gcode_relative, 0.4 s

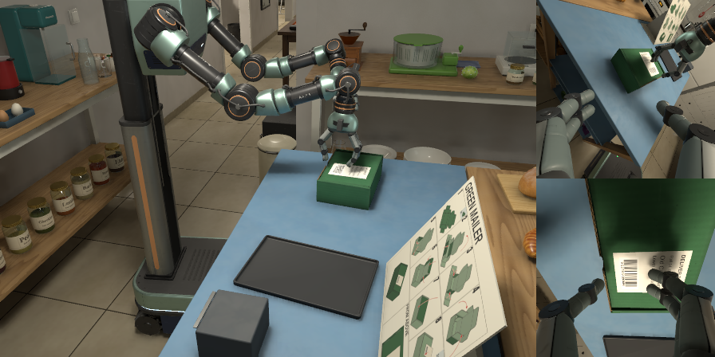R 612 -309 106, -8 -9 -99, 96 -27 -5, 59, tips 0 -38 145, 12 39 146, -12 37 146. L 639 -5 172, 15 -79 -59, -66 -52 54, 86, tips 0 52 145, 12 -50 147, -12 -52 147. Base. Camera 550 -1577 734, -11 87 -48, 99 11 -3

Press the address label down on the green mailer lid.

T1 G91 G1 X25.0 Y-5.5 Z0.6 A-0.7 B-1.6 C0.5 S58.8
T2 G91 G1 X0.0 Y0.0 Z0.0 A0.0 B0.0 C0.0 S86.1
